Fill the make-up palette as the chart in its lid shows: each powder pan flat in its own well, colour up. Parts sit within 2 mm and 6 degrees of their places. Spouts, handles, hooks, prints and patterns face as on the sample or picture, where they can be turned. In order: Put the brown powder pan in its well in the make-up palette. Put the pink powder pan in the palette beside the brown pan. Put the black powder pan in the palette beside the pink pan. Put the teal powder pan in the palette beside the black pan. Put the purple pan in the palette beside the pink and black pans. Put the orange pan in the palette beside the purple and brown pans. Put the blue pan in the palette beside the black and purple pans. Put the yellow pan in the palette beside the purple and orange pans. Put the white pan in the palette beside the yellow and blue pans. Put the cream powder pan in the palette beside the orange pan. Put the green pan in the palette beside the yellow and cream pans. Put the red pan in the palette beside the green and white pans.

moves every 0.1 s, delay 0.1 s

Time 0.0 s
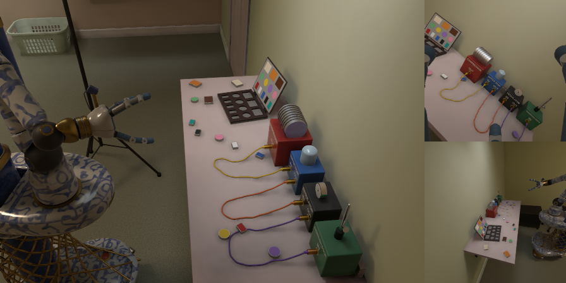C540 R449655469586507551551496414142t500418647i571541647m429541647e340620489

hold
B502503500
B506512500
B513523500
B519533500
B524542500
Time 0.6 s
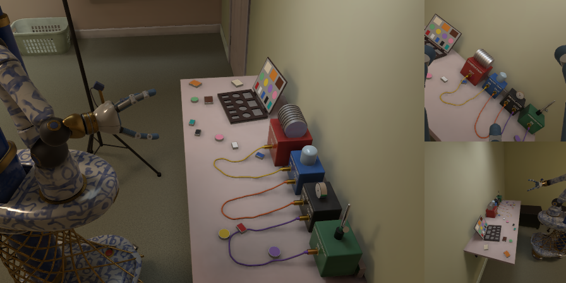C540 R453655475586507551551496414142t500418647i571541647m429541647e343620494

B527548500
B529552500
B530554500
B530553500
B528550500
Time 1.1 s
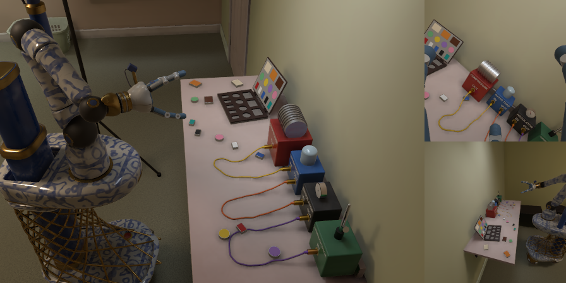C540 R472655501586507551551496414142t500418647i571541647m429541647e361620518

B524543500
B519535500
B514525500
B508514500
hold
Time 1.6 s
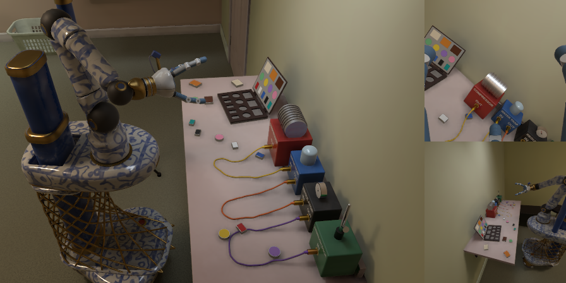C540 R485655519586507551551496414142t500418647i571541647m429541647e375620538

hold
hold
hold
hold
R500496500e500497500
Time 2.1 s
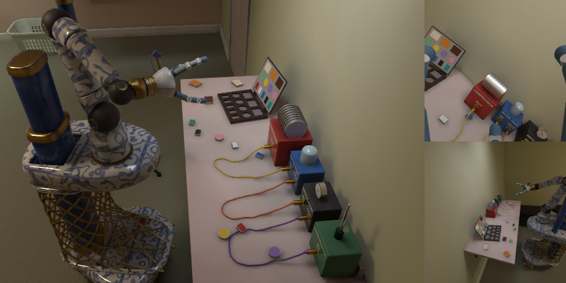C540 R485655519586507551551496414142t500418647i571541647m429541647e376620539

R500490500e500490500
R500483500e500483500
R500478500e499480500
R500475500e498480501
R500475500e499480501
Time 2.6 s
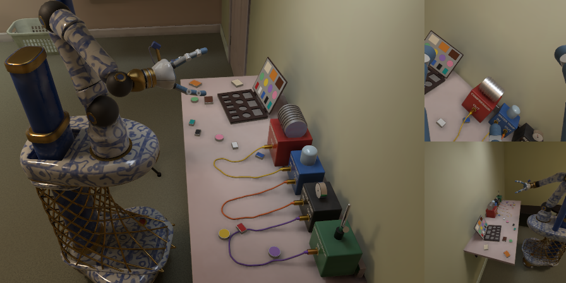C540 R485646519586507551551496414142t500418647i571541647m429541647e376614539

R500478500e500479501
R500480500e501479500
R500480500e500480500
R500480500e500480499
R500480500e500479499
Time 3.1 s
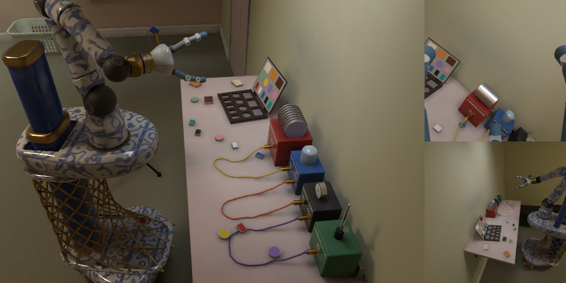C540 R485634519586507551551496414142t500418647i571541647m429541647e375603540

R500480499e501479500
R500480500e501480500
R500484500e501479499
R500490500e502482498
hold
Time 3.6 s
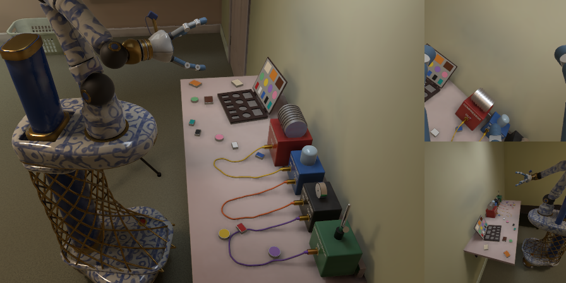C540 R485624519586507551551496414142t500418647i571541647m429541647e376591540

hold
hold
hold
hold
R504503506499498502500t500505500i496498500m504498500
R508508514498495504500t500510500i491495500m509495500
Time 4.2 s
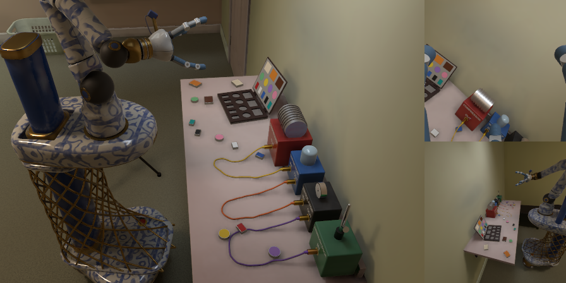C540 R485624519586507551551496414142t500418647i571541647m429541647e376589539

R513515523496492507500t500512500i490494500m510494500
R516520529495489509500t500510500i491495500m509495500
R517523534494487510500t500507500i491495500m509495500
R517524537493487511500t500505500i491495500m509495500
R516525538492487511500t500505500i491495500m509495500
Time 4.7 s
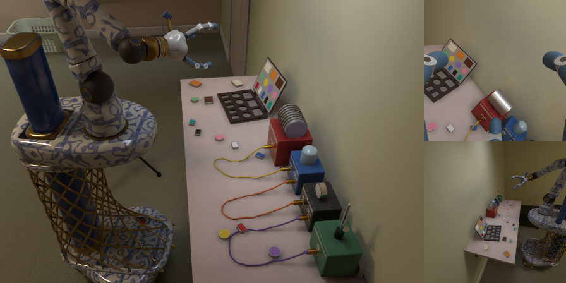C540 R491632531576520561563497422120t500432647i559534647m441534647e382587534

R515528539491487510500t500506500i491495500m509495500
R515529539491488510500t500507500i491494500m509494500
R514530540490489510500t500508500i491494500m509494500
R513531541490490509500t500508500i496498500m504498500
R512531540490491509500t500508500i496498500m504498500
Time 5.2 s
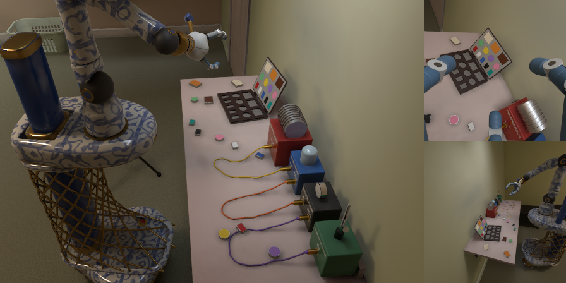C540 R499650555551546572581500442091t500442647i545525647m455525647e396584528

R510532540490493508500t500508500i496498500m504498500
R509533540490495506500t500498500i499499500m501499500
R507534540490497505500t500502500i492496499m508496499
R506536540491499505500t500502500i499499500m501499500
R504536539491501504500
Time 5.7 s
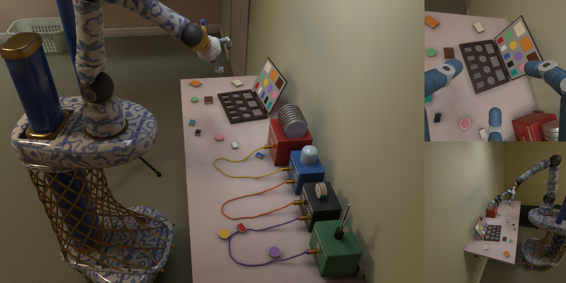C540 R503668577534566567588502453079t500448647i540523647m460523647e412585525

R502537538491503503500t500500499i502501500m498501500
R501538537492505501500t500503500
R499539536492507500500t500503500
R497540535492509499500t500503500
R495541534492510498500
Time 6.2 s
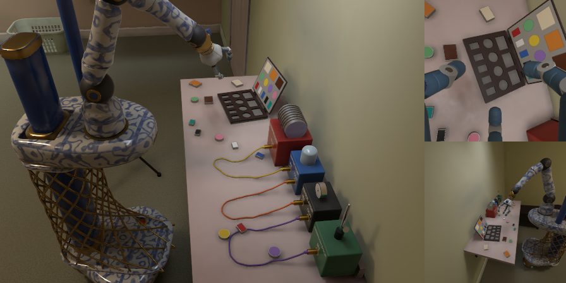C540 R504690597534577553585499448075t500454647i539522647m461522647e429589530

R493543532493511497500
R492544531493513495500
R491544529493515493500
R490543527494515490500
R489541523495515488500
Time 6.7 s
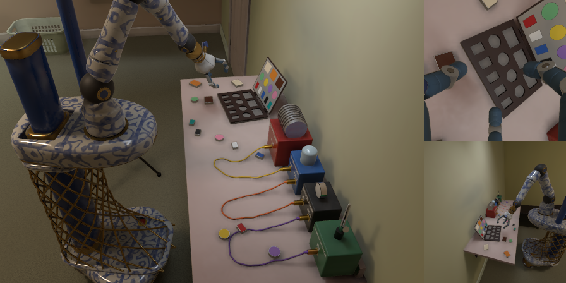C540 R501713614549581534572485432074t500455647i539523647m461522647e436598556

R489536519496515488500e498533550
R488532518496514487500
R489528517497512485500
R490523514498510485500
R490519512499509486500
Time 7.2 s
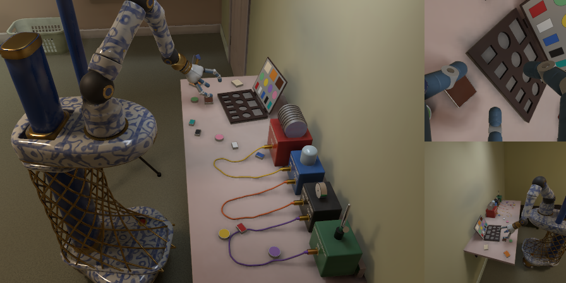C540 R496732625572568512547465419074t500455647i539523647m461523647e435617582

R492515509500506489500
R495511506500504492500
R498506503
hold
hold
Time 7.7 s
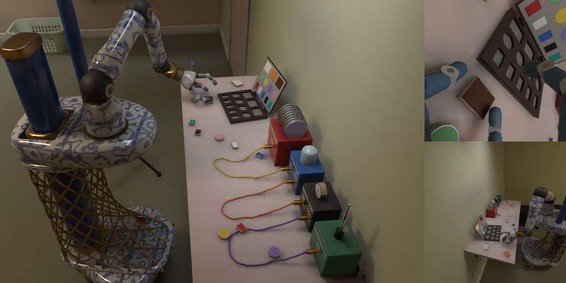C540 R492739629584555504531458415074t500455647i539523647m461522647e430630594

hold
hold
R500501496
R501502492500499500500
R501504491501498500500
R501505491
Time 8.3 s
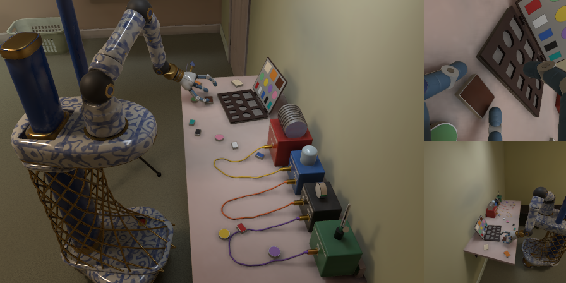C540 R493740627584555504532458415074t500455647i539523647m461522647e431630594

R501506494500499500500
R501507497
R500507498
R500506499t500503500i497499500m503499500
R500505500i496498500m504498500
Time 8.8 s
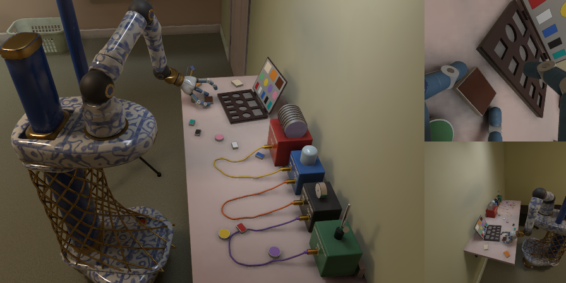C540 R493743624584555506533458415074t500455647i539523647m461522647e432632594

R500503500t500505499i494497499m506497499
R500502500t500504500i497498500m503498500
R500502500t500501500i499499500m501499500
Rt500503500i495497500m505497500
Rt500504500i494496499m506496499
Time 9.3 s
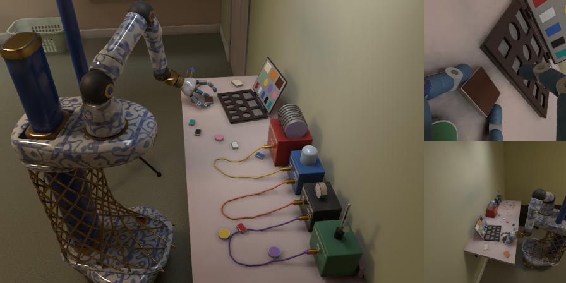C540 R493745624584555506533459415063t500460646i535520646m466520646e432634595

hold
Rt500505500i495497499m505496499
hold
Rt500503499i499500500m503496499
R500499499t500502500i502501501m502497500
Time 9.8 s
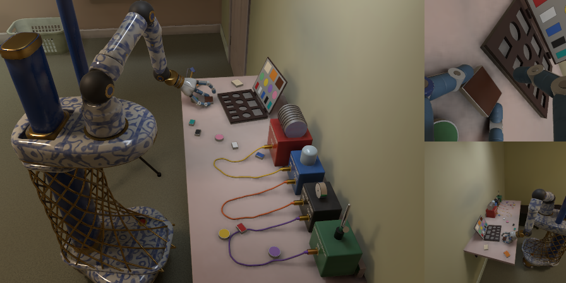C540 R493745624584555506534459415054t500463647i527516645m469520646e432634595

R503493498t500501500m501497500
R507486497499499500500
R518483492499498501500i502501500
R529482486499498503500m501498500
R538485482498497504500
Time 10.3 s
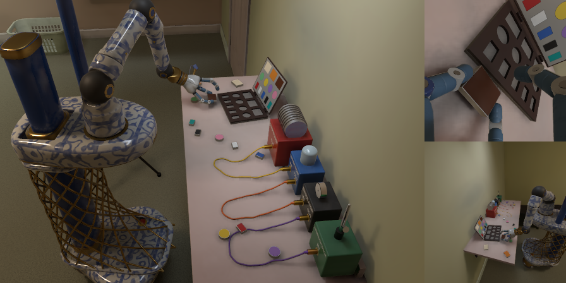C540 R499740622583556507536458416057t500462647i530517646m468519647e434629592

R542489480497496504500i501501500
R544492480497496504500
R545493480498496504500
R545493479498496504500t500501499
R543494479498495505500
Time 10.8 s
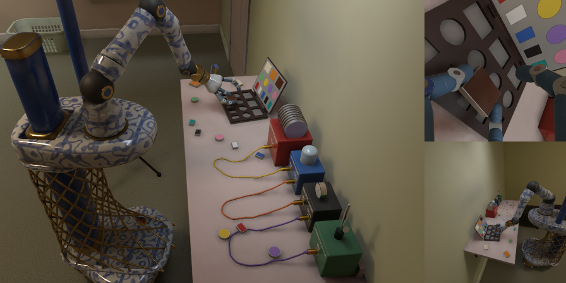C540 R522735612577562510544457421058t500462647i531518646m467519647e445623581

R544495479498495505500m501499499
R543498479498496504500
R539503482498497504500t500503500i498499500m504497499
R532507485499497503500t500505499i496498499m506496498
R522510490499498502500i496497499m507496499
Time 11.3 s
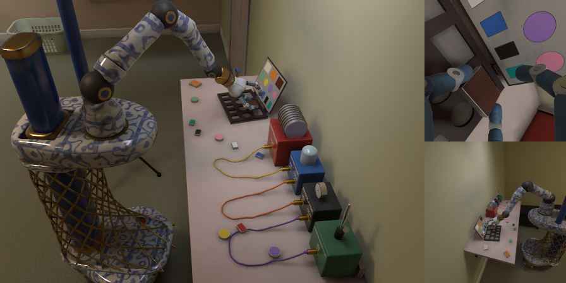C540 R544735602571569513554459426057t500462646i530518646m468519646e456625572

R511512495500499501500i498498499m505496499
R503508499t500503500i501500500m502496500
Rt500502500m501496500
R500499500i502502501m501496500
Rt500502500m501497500
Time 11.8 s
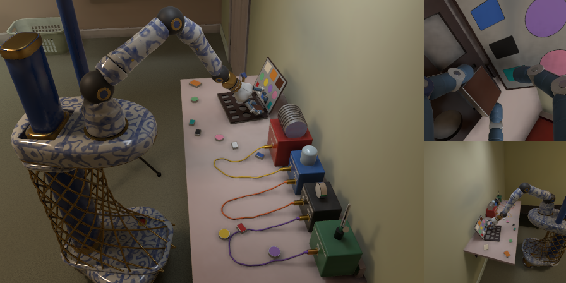C540 R549739600570570514555459427055t500462647i528516645m468519647e461629569

Ri502501501
Rm501498499
R500502500500500499500t500501499
R500506500500501498500i501501500
R500507500500501497500t500501500
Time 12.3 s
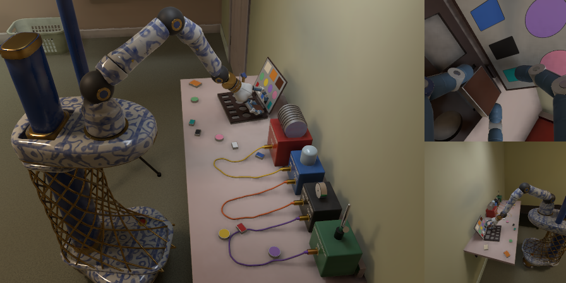C540 R549740600571569513555459427058t500462647i530517647m467519647e462630569

R499505500
R499502500t500503500i499499500m503498500
R500501501
R501502501501500500500
R502502499504500499500t500501500
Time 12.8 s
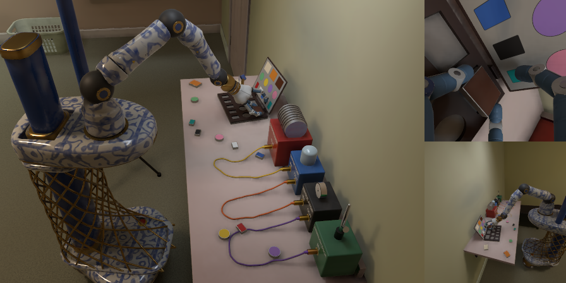C540 R549742600572568513553458427057t500463647i530517646m467520647e463632569

R502502498506500497500i500501500m502498499
R501501498505500494500i501501500
R500501499503500495500m500499500
R501500499t500501500i500499500m500500501
Rt500499500i501500500m499501501
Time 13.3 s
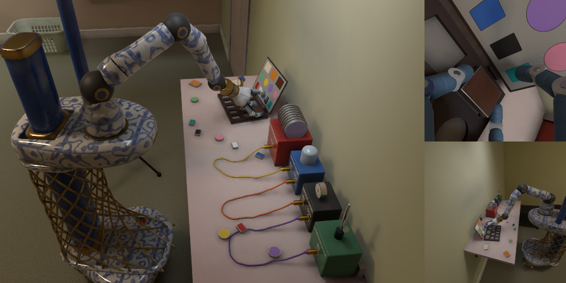C540 R549742600576562518551460423058t500462647i530518646m468520647e467633564

Rm498501500
Rt500498500i502501500
Rt500497500i503502500m497501500
Rt500495500i503502500
Rt500495500m498501500
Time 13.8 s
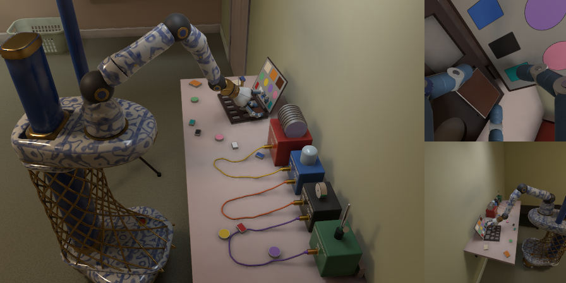C540 R550742599576562518551460423062t500461647i533518647m465521647e467633563

Rt500495500
hold
R500500500t500494500i504502500m498501500
R500498501t500493500m499500499
Ri503502500
R500499500
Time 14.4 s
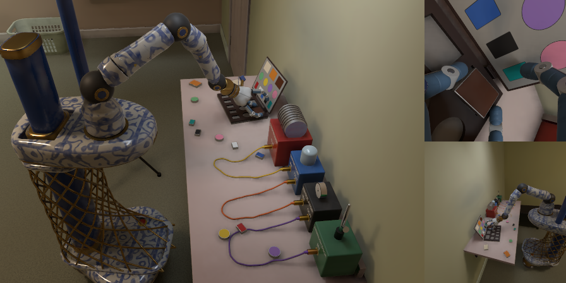C540 R550741600576562518551460423071t500454646i537521646m463522647e467633563

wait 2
Rt500500501
hold
R500499500502499502500t500501501
R502499501505497505500
R502499502505497505500t500502500
R500499503t500503499
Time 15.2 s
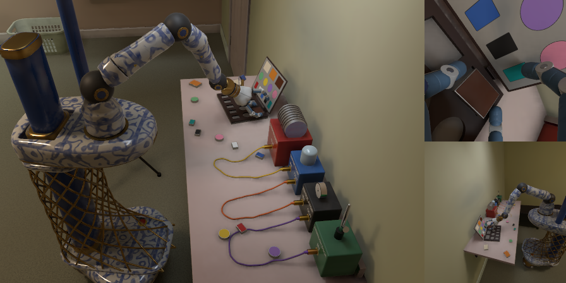C540 R550741600574564522553465423072t500454647i537521646m463522646e468632560

R499499504
R499499503
hold
R500499498
R501499497
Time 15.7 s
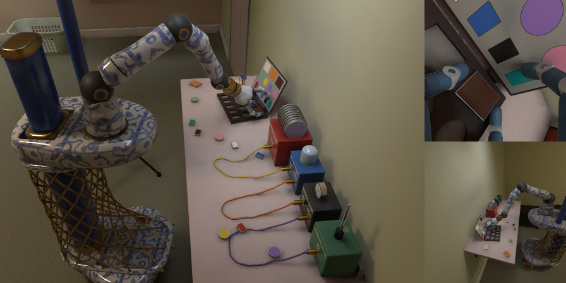C540 R549741601572565524555468423070t500457646i537521646m463522646e469632559

R501499496
hold
hold
R500500500500500501500
hold
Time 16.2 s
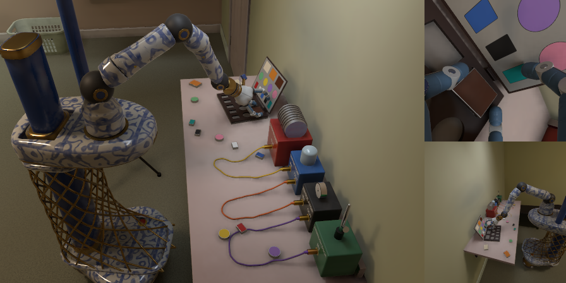C540 R550741600572565524555468423070t500457646i537521646m463522646e469631558

R500500501
R500500502
R499501503
R499500503
R500499501
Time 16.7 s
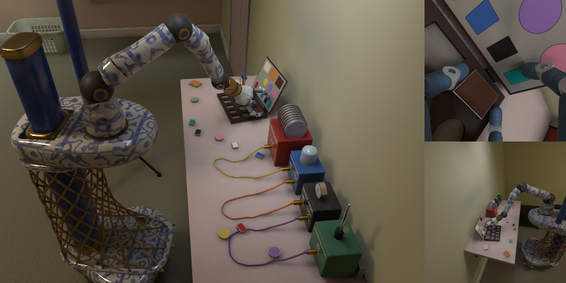C540 R550741601571566524555468423070t500457646i537521646m463522646e469631559

R501499498
R501499496
R500499497
R500499498
hold
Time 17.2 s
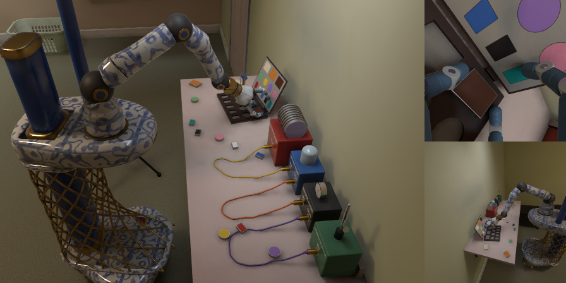C540 R550740600571566524555468423070t500457646i537521646m463522646e469631558

hold
hold
R499500501m500499500
R499501502
R499501502
R499500502
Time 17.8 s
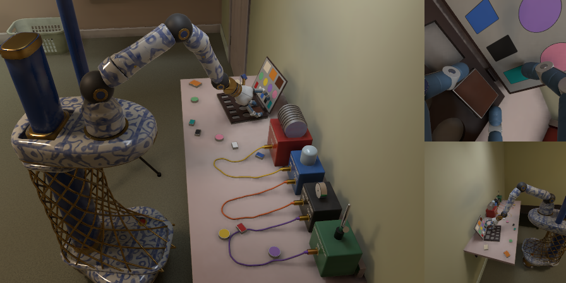C540 R550741601571566524555468423070t500457646i537521646m462522646e469631558

R499499502
R499500503
hold
R500500501
hold
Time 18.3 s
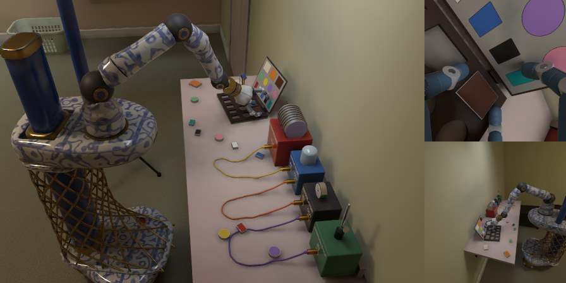C540 R549741602571566524555468423070t500457646i537521646m462521646e469631559

R500499499
R500499498
R501499497
R501499497
R501499498
R500499498
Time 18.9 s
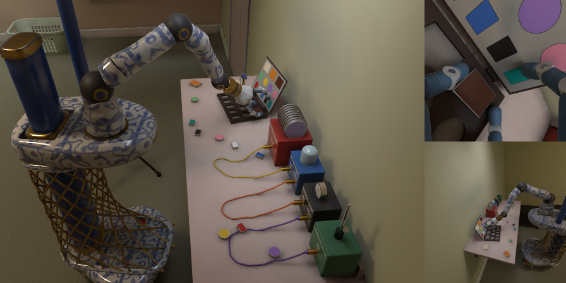C540 R550740601571566524555468423070t500457646i537521646m462521646e469631558

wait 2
R500500500
R500499500t500502500i498499500m502499500
R497493498t500504500i496498500m504498500
R493487493500499500500t500504500m504498500
R485485484500497499500t500504500i496498500m504498500
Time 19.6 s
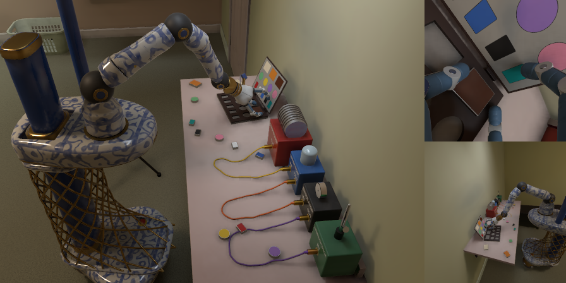C540 R549739600571566524555468423067t500458646i536521647m464521646e468630558

R476486475500495498500t500504500i496498500m504498500
R470491469500493497500i496498499m504498499
R466496466500493497500t500501500i499499500m501499500
R465499465499493498500t500502500i497498500m503498500
R464500465499493498500t500504499i495497499m505497499
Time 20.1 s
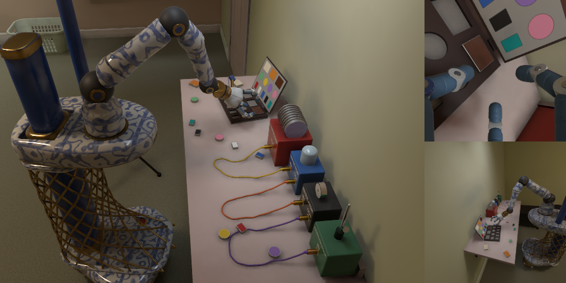C540 R536733586572563531561466429056t500463646i531518646m469518646e467620543

R465501465500493497500t500501500i498499500m501499500
R465502464500492497500i502501500m499501500
R464504464500492497500i503502501m497502501e501500475
R465506465499493497500e503504476
R469510469499494498500e507510476
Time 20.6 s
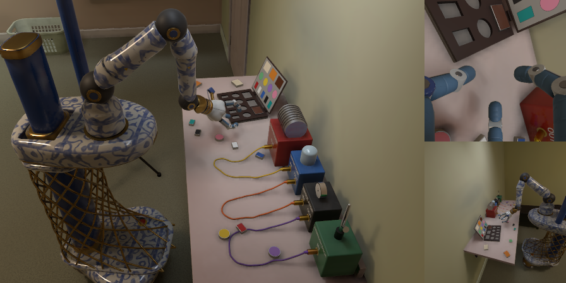C540 R517734567570559540568462438053t500465646i530517646m470517646e467616528

R474514474500495498500e511515478
R483516483500496499500
R492515491
R497509496
hold
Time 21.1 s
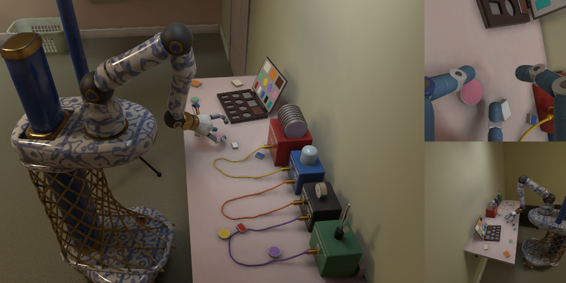C540 R505740556568558545572459443055t500465646i531518647m469518647e472624518

hold
R500503501500500499500
R500507501
R500508501
R499508501t500502500i497498500m502499500
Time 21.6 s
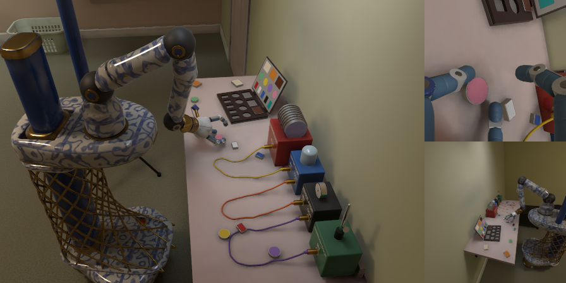C540 R505742556569557545571459444055t500465646i531518647m469518647e474626518

R499506500i497498499m503498499
R500504500t500503500i495497499m505497499
R500502500t500503500i497498500m503498500
Rt500504501i497498501m503498501
R500501500t500504501i498499501m503498501
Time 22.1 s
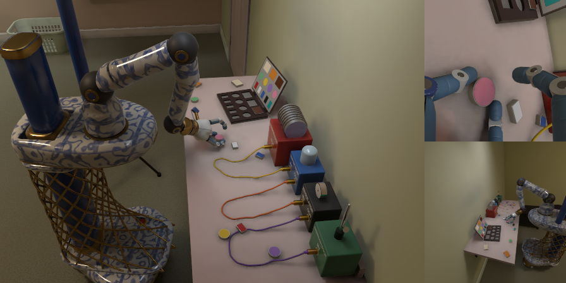C540 R504745556569557545571459443046t500468646i527515646m473516646e475630518

Rt500502499i497498499m503498499
Rt500505499i493496498m507496498
Rt500501500i499500500m501499500
hold
Rt500503499i498499499m504496499
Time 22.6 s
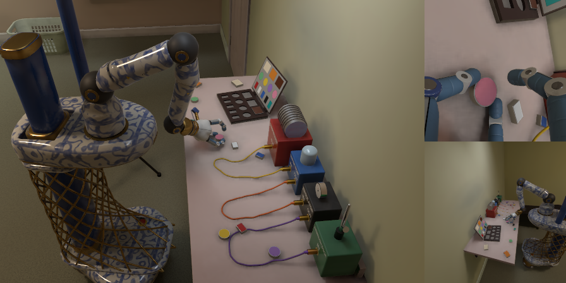C540 R504746556569557545571459443038t500472646i521512646m476515646e476630518

R500499500t500502499i498499499m503497498
R502493502i497498499m504497498
R505487506500501501500i500499500m502498499
R513484515499504502500
R521484524497506504500t500503499i499500500m502497499
